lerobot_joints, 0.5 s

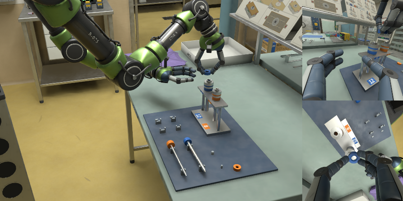R joints -8 29 92 -27 -94 -138, 653 -184 234, -3 4 -100, -74 67 5, 18, tips 0 -16 144, 12 19 146, -12 19 146. L joints -9 20 53 94 -78 -17, 664 -63 157, 69 -72 0, -72 -69 0, 45, tips 0 31 145, 12 -30 146, -12 -30 146. Torso joints 739. Base. Camera -81 -1025 735, 43 75 -50, 86 -51 -2
{"right_j1.pos": -8.2, "right_j2.pos": 28.9, "right_j3.pos": 91.8, "right_j4.pos": -27.3, "right_j5.pos": -93.7, "right_j6.pos": -138.1, "right_grip.pos": 14, "right_thumb_x.pos": 0.0, "right_thumb_y.pos": -16.5, "right_thumb_z.pos": 144.3, "right_index_x.pos": 11.5, "right_index_y.pos": 18.9, "right_index_z.pos": 146.1, "right_middle_x.pos": -11.5, "right_middle_y.pos": 18.8, "right_middle_z.pos": 146.4, "left_j1.pos": -8.8, "left_j2.pos": 20.3, "left_j3.pos": 53.0, "left_j4.pos": 93.8, "left_j5.pos": -77.7, "left_j6.pos": -17.5, "left_grip.pos": 35, "left_thumb_x.pos": 0.0, "left_thumb_y.pos": 31.4, "left_thumb_z.pos": 145.4, "left_index_x.pos": 11.5, "left_index_y.pos": -30.3, "left_index_z.pos": 146.5, "left_middle_x.pos": -11.5, "left_middle_y.pos": -30.5, "left_middle_z.pos": 146.3, "t1.pos": 738.5, "forward.pos": 0.0, "left.pos": 0.0, "turn_left.pos": 0.0}

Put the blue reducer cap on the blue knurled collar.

{"right_j1.pos": -8.5, "right_j2.pos": 30.0, "right_j3.pos": 86.3, "right_j4.pos": -27.4, "right_j5.pos": -90.2, "right_j6.pos": -135.5, "right_grip.pos": 3, "right_thumb_x.pos": 0.0, "right_thumb_y.pos": -1.5, "right_thumb_z.pos": 138.3, "right_index_x.pos": 11.5, "right_index_y.pos": 6.3, "right_index_z.pos": 141.7, "right_middle_x.pos": -11.5, "right_middle_y.pos": 5.0, "right_middle_z.pos": 141.5, "left_j1.pos": -8.8, "left_j2.pos": 20.4, "left_j3.pos": 52.9, "left_j4.pos": 93.8, "left_j5.pos": -77.8, "left_j6.pos": -17.5, "left_grip.pos": 36, "left_thumb_x.pos": 0.0, "left_thumb_y.pos": 31.2, "left_thumb_z.pos": 145.0, "left_index_x.pos": 11.5, "left_index_y.pos": -30.7, "left_index_z.pos": 147.0, "left_middle_x.pos": -11.5, "left_middle_y.pos": -31.2, "left_middle_z.pos": 146.6, "t1.pos": 738.5, "forward.pos": 0.0, "left.pos": 0.0, "turn_left.pos": 0.0}
